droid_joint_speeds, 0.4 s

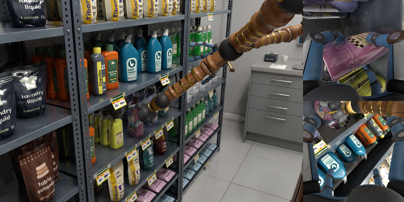R joints 95 72 -125 137 14 -15 40, 561 -192 1251, 70 62 -34, 25 23 94, 195, tips 0 -110 178, 110 0 179, 0 110 179, -110 0 178. L joints -52 62 123 61 8 -34 -66, 867 -44 932, 77 -28 -58, -63 -53 -58, 85, tips 0 56 178, 49 8 178, -6 -48 177, -51 -5 178. Torso joints 621. Camera -8 1271 1581, 48 -81 -33, -86 -51 0

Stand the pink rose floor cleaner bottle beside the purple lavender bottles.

[0.00, 0.00, 0.00, 0.00, 0.00, 0.00, 0.00, 0.00, 0.000, 0.000, 0.000, 0.000, 0.000, 0.000, 0.000, 0.000, 0.000, 0.000, 0.000, 0.000, -0.06, 0.00, 0.01, 0.11, 0.02, -0.06, 0.01, 0.37, 0.000, 0.048, 0.000, 0.065, -0.013, 0.001, 0.010, -0.054, 0.003, -0.050, 0.007, 0.000, 0.000]
